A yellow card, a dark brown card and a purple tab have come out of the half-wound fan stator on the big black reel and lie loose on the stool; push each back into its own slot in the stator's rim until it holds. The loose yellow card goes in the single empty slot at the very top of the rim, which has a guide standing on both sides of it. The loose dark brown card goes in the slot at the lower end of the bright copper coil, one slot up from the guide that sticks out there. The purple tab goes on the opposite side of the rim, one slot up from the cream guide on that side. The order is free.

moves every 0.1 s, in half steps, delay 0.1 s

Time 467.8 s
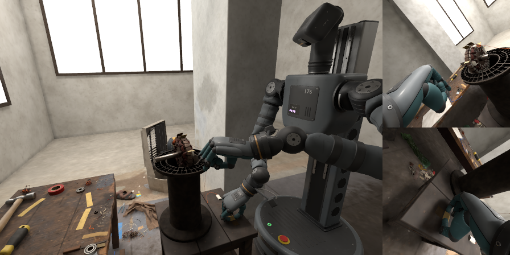C516 R536643402493598519405500469008t518530606i518562607m506544572r490540564l479539558e579584465 L508562362444582514579557480000t521456580i518453624m506456575r490460566l478461560e614547325

Rm500500497r500500497l500500498
Rm500500497r500500497l500500498
R502502501
R502496501m500500497r500501498l501501498
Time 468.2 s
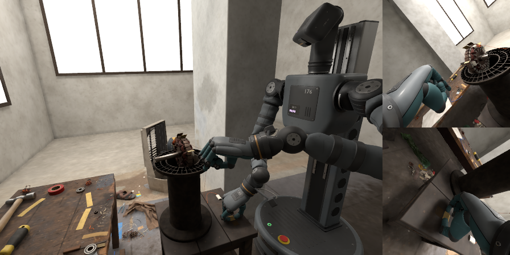C516 R536642402493598519405500469008t518530607i518562608m506544568r490540561l479539555e579584466 L508562362444582514579557480000t521456580i518453624m506456575r490460566l478461560e614547325

R502488501
R501480502
R501476502m500501499r500501499l500501499
R501462502498500501500t500501499i500497499
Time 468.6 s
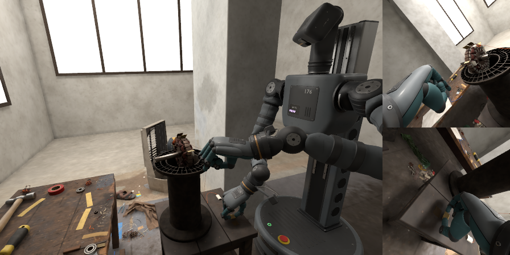C516 R536639402494598520405500469007t518530607i518562608m506544566r490540559l479540553e579584466 L508562362444582514579557480000t521456580i518453624m506456575r490460566l478461560e614547325

R501446502495500504500m500500501r499501500l500500501
R502432501491502505500m500499502r499501501e492498515
R504420499486504508500e489498513
R502408493482504509500
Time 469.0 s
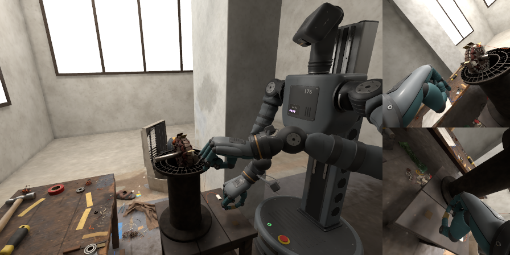C516 R536627402491599514405496470007t518530606i518562608m506544567r490541559l479541554e578584468 L508562362444582514579557480000t521456580i518453624m506456575r490460566l478461560e614547325

R501402489480504510500i501497498m500500501
R501398489480504510500i501496498
R503398489480504510500t500502499m500500499
R503398487480504510500r500500499l500500499
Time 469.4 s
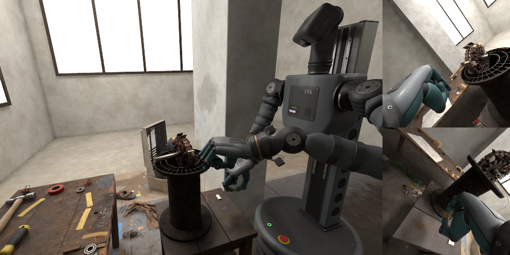C516 R536605399484599499405484474007t518530607i518562608m506544568r490542560l479541554e577584469 L508562362444582514579557480000t521456580i518453624m506456575r490460566l478461560e614547325

R503398487480504510500m500501498r500501498e482488472
R501398487480504512500m500501498l500500498e477486469
R497400488480504512500i501495498e478484465
R489400491480506510500t499502499i500496498e475480463
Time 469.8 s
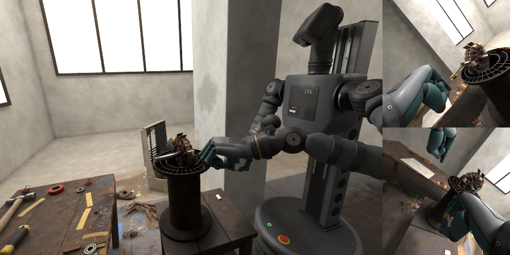C516 R536579395475595483406472481008t518530607i518562608m506545565r490542558l478541552e572581461 L508562362444582514579557480000t521456580i518453624m506456575r490460566l478461560e614547325

R482400495477504508500t499501499l501500500e474476464
R473408499477492498500i500497498m500499502r500499501l501500501e470476473
R462416504478482489500r500499502l501500502e454468490 L502500506500498500500
R449422512477478485500m500500502e434458516 L498500515499488504500
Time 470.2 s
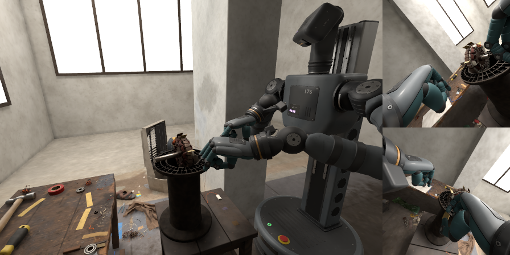C516 R531561393475592468406469483008t518530607i518562608m506544566r490542558l479541553e568577456 L508562362444582514580557481000t521456580i518453624m506456575r490460566l478461560e614547325

R440430516477478483500e426452541 L496502524498476507500
R433440520477478483500e433450558 L497502526496468509500
R427448522475476484500e444452569 L497502526497466511500
R421456521475476484500e459458561 L496502524497468511500
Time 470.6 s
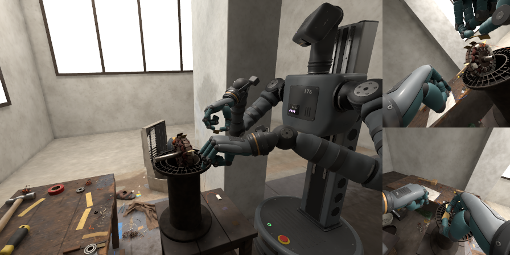C516 R517546396493586450407477472008t518530607i518562608m506544567r490542560l479541554e553566463 L507563367438579502579562495000t521456580i518453624m506456575r490460566l478461560e612557331

R416466521475478484500e473468536 L494500524497468511500
R418484518477480483500m500500501 L494500524497468511500
R421502513477480485500i501496498 L494502524497468511500e470538564
R432516508480482489500t499502498m500500499r500500499 L494502524496468509500
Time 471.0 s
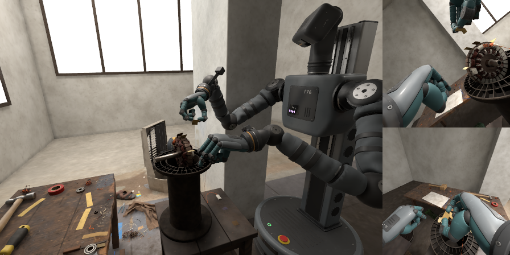C516 R497540400516574435411483459008t518530607i518562608m506544568r490542560l479541554e545558472 L505563372434573483571569515000t521456580i518453624m506456575r490460566l478461560e606571347

R448524506485488492500i501495498l500500499 L495502526498468509500
R471530502493494496500m500500498r500501498 L497502526499468511500
R492530500m500500498l500501499 L496502524497466511500
R500520500l500501499 L494502522496466509500
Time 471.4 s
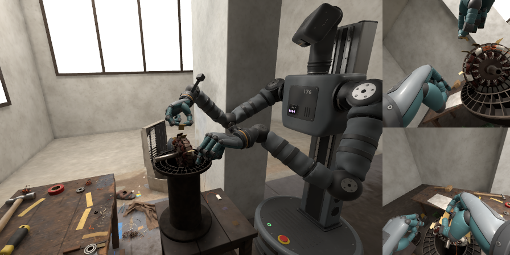C516 R490545400523568431413483454008t518530607i518562608m506544566r490542558l478541553e545558472 L504564377435568465560574531000t521456580i518453624m506456575r490460566l478461560e600577363

L494500522496470509500
L497498513498482507500
hold
hold
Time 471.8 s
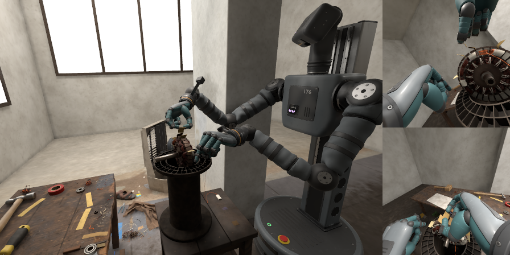C516 R489546401523569431413483455008t518530607i518562608m506544565r490543558l478542552e545558472 L503564380438564455552577538000t521456580i518453624m506456575r490460566l478461560e596577372

L502500499
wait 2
R504498499 L501500498
R503498497
R503500497
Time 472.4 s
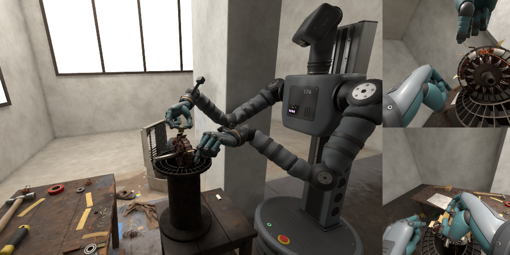C516 R490546400523569431413483455008t518530607i518562608m506544565r490543558l478542552e545558472 L503564379438564455552577537000t521456580i518453624m506456575r490460566l478461560e596577372

hold
hold
hold
Re501500489
Re504504478
